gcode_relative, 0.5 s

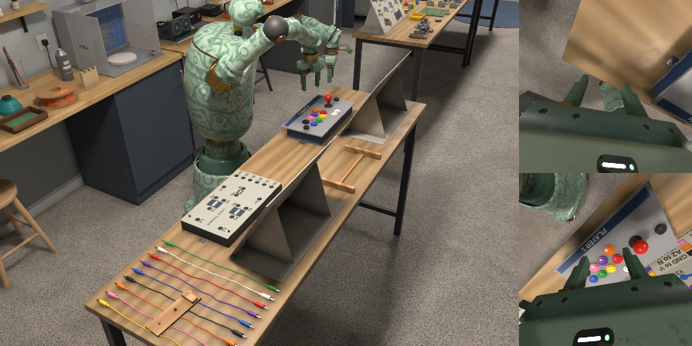R 438 -7 166, 1 1 -100, 73 68 1, 60. L 498 269 92, -1 0 -100, -2 -100 0, 60. Base. Camera 698 -1940 1035, -21 80 -56, 97 22 -5

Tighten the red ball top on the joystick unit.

M2
